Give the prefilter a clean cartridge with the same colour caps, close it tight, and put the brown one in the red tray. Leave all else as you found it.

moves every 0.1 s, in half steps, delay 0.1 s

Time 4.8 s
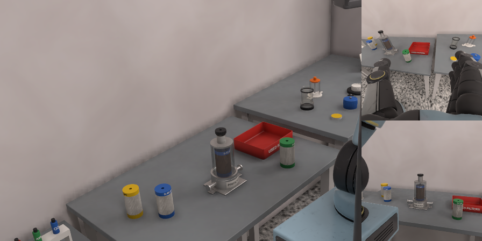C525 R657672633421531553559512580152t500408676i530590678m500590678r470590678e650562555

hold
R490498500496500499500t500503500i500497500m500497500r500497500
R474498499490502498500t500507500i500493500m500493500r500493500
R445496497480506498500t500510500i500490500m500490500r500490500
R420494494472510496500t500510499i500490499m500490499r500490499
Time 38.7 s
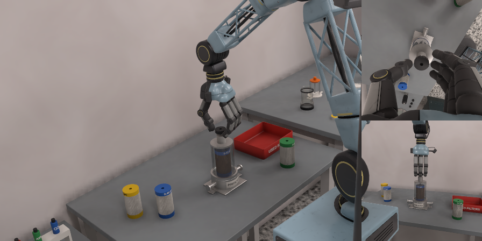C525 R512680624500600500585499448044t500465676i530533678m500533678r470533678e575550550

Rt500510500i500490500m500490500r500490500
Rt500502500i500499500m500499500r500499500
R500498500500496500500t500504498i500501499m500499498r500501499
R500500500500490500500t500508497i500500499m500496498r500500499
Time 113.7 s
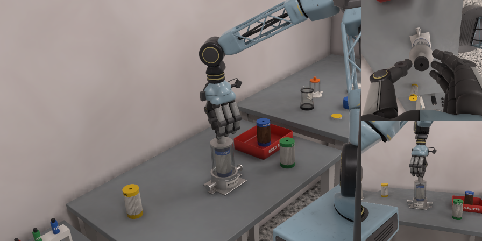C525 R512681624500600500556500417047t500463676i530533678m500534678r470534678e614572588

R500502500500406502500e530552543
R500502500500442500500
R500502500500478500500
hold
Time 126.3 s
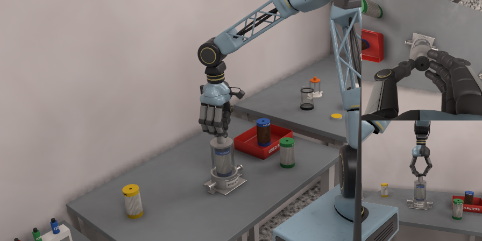C525 R512682624500600500434500425031t500473676i530521677m500528679r470520677e600559572

R499500496500602498500
R498500498500602498500
R498498498500600498500e471486474
R498498498500600500500
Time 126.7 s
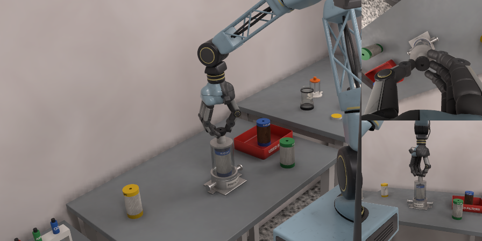C525 R512682624500600500401500486031t500473676i530521677m500528679r470520677e593555565

R498500498502600498500
R498500498502600498500t500510497i500499500m500490498
R498500500500598498500
R498498500500598500500
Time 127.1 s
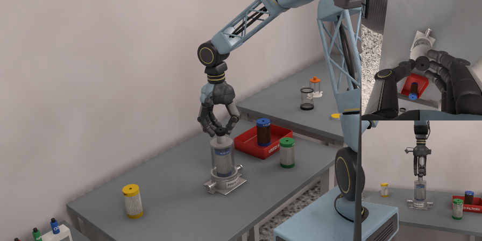C525 R512682624500600500415500553031t500473676i530521677m500528679r470520677e587552560

R498498500500600498500e479494483
R498500500502600498500
R498500502500598498500
R498498502500596498500
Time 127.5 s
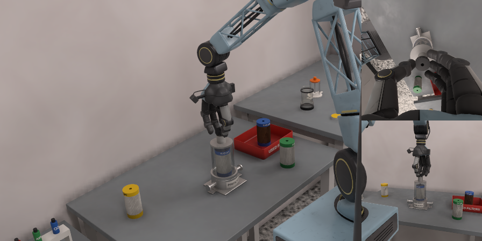C525 R512682624500600500468500595031t500473676i530520677m500528679r470520677e583551556

R500500502500596498500
R500500502502596500500
R500500502502594500500e486496489
R502498502500594498500
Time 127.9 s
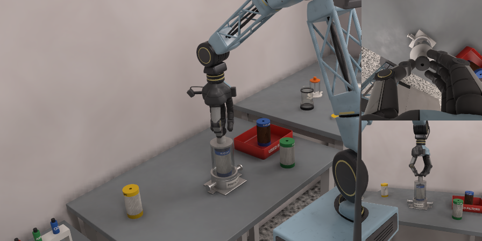C525 R512682623500600500533500594031t500473676i530520677m500528679r470520677e578550553

R502500502500594498500
R502500502500596498500
R502498500502596500500
R502500500500594498500
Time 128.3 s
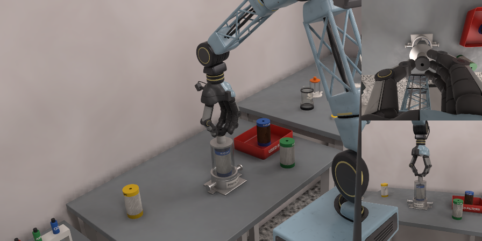C525 R512682623500600500584500554031t500473676i530520677m500528679r470520677e575550551

R504498501500594498500e488500489
R504500501500594498500
R504498501502596498500
R504498501502596498500
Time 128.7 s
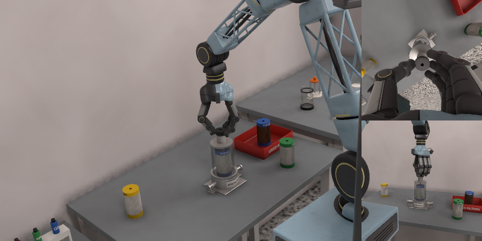C525 R512682624500600500600500492031t500473676i530520677m500528679r470520677e571550548

R504498501500594498500
R504498499500574500500
R504500499500540500500
hold
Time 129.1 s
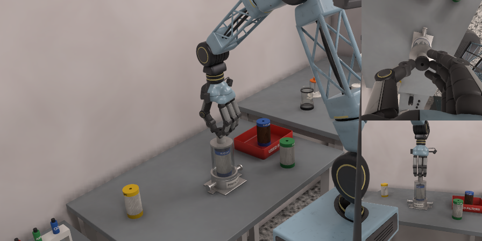C525 R512682624500600500576500436031t500473676i530520677m500527679r470520677e568549546

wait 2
Rt500505499m500495499
Rt500501500m500499500
Rt500499500i500501500m500501500r500501500
R502502498500492500500
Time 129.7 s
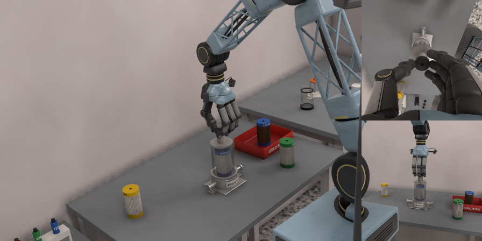C525 R512682624500600500573500431032t500472676i530520677m500528679r470520677e568549545

R502502498500460500500t500500499i500502500m500501500r500502500
R502502500498426500500t500500499i500502500m500502500r500502500e518500514
R502502498498406500500t500496499i500506500m500505499r500506500
R502500500498402500500t500492500i500511501m500507500r500511501
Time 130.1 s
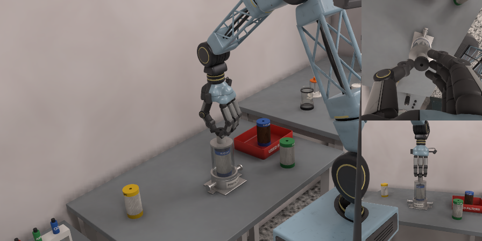C525 R512682624500600500587500451036t500470676i530522677m500529679r470521677e569549547

R500500498500402502500t500492499m500504499r500510501
R498498500500404502500t500495500i500507501r500507501
R500500500500404502500t500499500
R500500500498404500500t500502500r500502500
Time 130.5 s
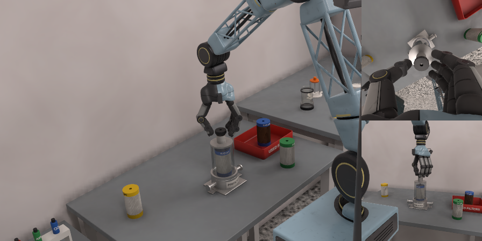C525 R512682624500600500599500517048t500462676i530532678m500534678r470532678e573550549

R500500498498404500500e521502517
R500500500498404502500r500501500
R500500500500406502500
R500500500500406502500
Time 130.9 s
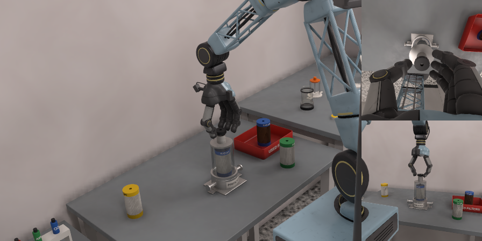C525 R512682624500600500567500575047t500463676i530533678m500534678r470533678e576550552

R500500500500404502500
R502500500498404502500
R502500500498404500500
R500500500498404500500e525506519
